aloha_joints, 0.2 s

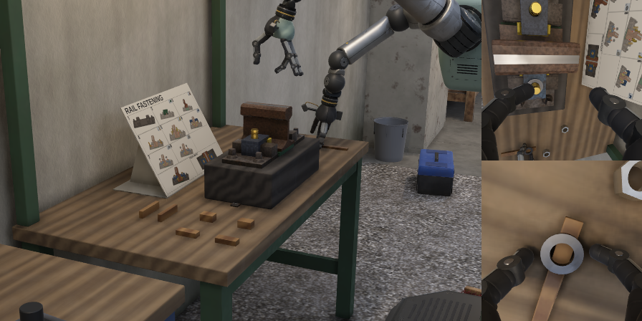R joints 86 34 -119 85 -48 -6 -151, 601 -205 18, 19 8 -98, 38 -92 0, 55, tips 0 -37 144, 23 102 129, 0 35 146, -23 100 131. L joints 136 31 -130 97 -70 18 -31, 618 259 382, 28 13 -95, 96 -1 29, 54, tips 0 37 145, 23 -102 129, 0 -35 146, -23 -100 131. Torso joints 731. Base. Camera -225 2271 752, 40 -87 -30, -91 -42 0
[2.372, 0.537, -2.266, 1.689, -1.230, 0.315, -0.536, 0.43, 0.000, 0.037, 0.145, 0.023, -0.102, 0.129, 0.000, -0.035, 0.146, -0.023, -0.100, 0.131, 1.503, 0.588, -2.077, 1.479, -0.837, -0.110, -2.640, 0.43, 0.000, -0.037, 0.144, 0.023, 0.102, 0.129, 0.000, 0.035, 0.146, -0.023, 0.100, 0.131, 0.731, 0.000, 0.000, 0.000]

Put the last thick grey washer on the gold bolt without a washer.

[2.371, 0.536, -2.267, 1.687, -1.230, 0.316, -0.537, 0.43, 0.000, 0.037, 0.145, 0.023, -0.102, 0.129, 0.000, -0.035, 0.146, -0.023, -0.103, 0.128, 1.502, 0.588, -2.077, 1.475, -0.836, -0.104, -2.642, 0.42, 0.000, -0.036, 0.145, 0.023, 0.102, 0.129, 0.000, 0.034, 0.147, -0.023, 0.103, 0.129, 0.731, 0.000, 0.000, 0.000]
